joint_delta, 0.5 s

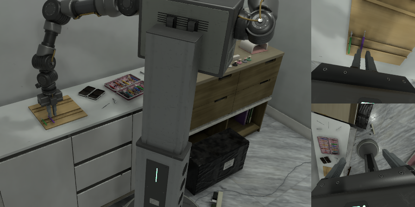R joints 140 -10 -132 102 -31 39 -156, 456 14 1273, 0 0 -100, 0 -100 0, 110. L joints -12 79 -109 85 31 -7 -28, -81 620 824, 0 -1 -100, 89 -46 0, 14. Torso joints 925. Base. Camera -1187 -377 1828, 78 31 -54, 41 -91 6

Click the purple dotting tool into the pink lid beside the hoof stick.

R500499500500500500500500 L497483491476510502510500 B500500500
